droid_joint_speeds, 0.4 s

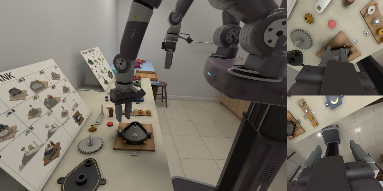R joints -12 6 19 128 0 27 12, 325 -132 251, 0 0 -100, 0 -100 0, 94. L joints -1 49 20 94 0 17 -38, 458 181 74, 1 0 -100, -62 -78 0, 30. Torso joints 840. Base. Camera 273 661 387, 20 -90 -38, -97 -24 7

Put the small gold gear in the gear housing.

[0.00, -0.01, 0.00, 0.01, 0.00, 0.00, 0.00, 0.00, 0.11, 0.67, -0.43, -1.02, 0.00, 0.79, 0.23, 0.68, 0.000, 0.000, 0.000, 0.000]
